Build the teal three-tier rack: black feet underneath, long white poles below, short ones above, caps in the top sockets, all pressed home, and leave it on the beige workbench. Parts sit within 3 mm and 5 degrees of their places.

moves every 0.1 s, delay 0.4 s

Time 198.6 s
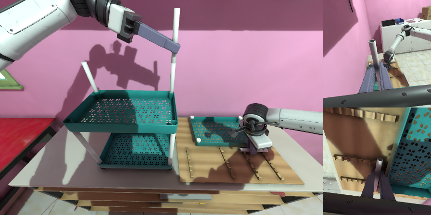C540 R609629317542591499501500600013e624538265 L510521339591542499499500400013e403525289 E500540

R500489501 L500516501499501504500
R498476501500500501500 L500511501499500503500
R487467499500500506500 L500506501500500502500
R475464496500500511500 L500500500500500501500
R467465494500500514500 L499489496
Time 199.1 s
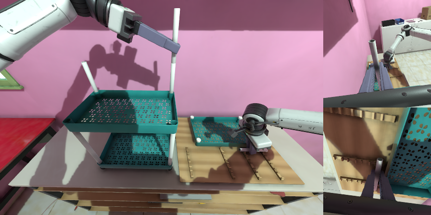C540 R609629317542591499501500600013e624538264 L510521338591542499499500400013e403525289 E500540

R462468493499500516500 L496478489500500500500e497486494
R459469493499500517500 L490480473e482489486
R458470492500500518500 L483490458e468498480
R458469492500500518500 L479495451e464502476
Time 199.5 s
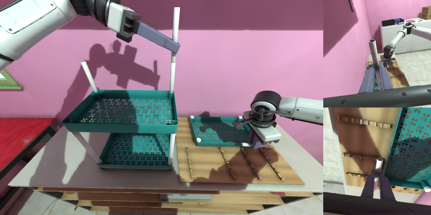C540 R601614316531595500501499600013e627534258 L510520338591542499499499400013e403524289 E500540

R459469493500500518500 L479496449e466502474
R460469494500500518500 L481496450e469503473
R459469493500500518500 L482496453e474502474
R459468492500500518500 L485497462e481502479
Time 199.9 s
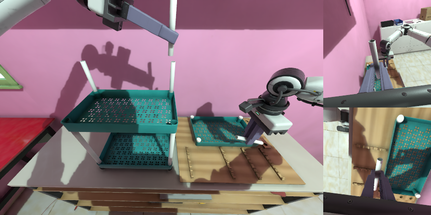C540 R583599312506600500501500600013e628531255 L505513324591542500500500400013e392521280 E500540

R459467493500500518500 L489498473e487501485
R460468493500500518500 L495499486
R460468493500500518500
R460467493500500518500 L500501500
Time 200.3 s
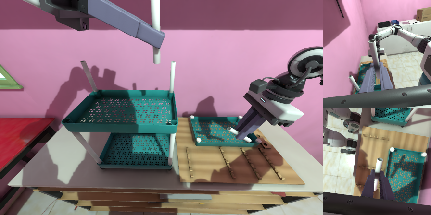C540 R565585309479598500501500600013e629529253 L497511303591542500500500400013e380522269 E500540

R459466494500500518500e499496500
R459466493500500518500
R460465493500500518500
R461465493500500518500
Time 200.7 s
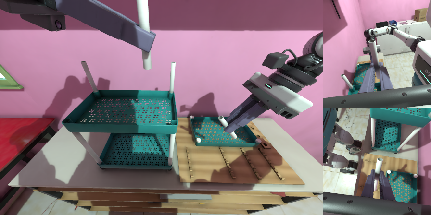C540 R547571306453589501501500600013e629529253 L495511298591542499499500400013e378522267 E500540

R461465493500500518500
R461465493500500518500
R462466493501500518500
R465471493501500517500e498500504
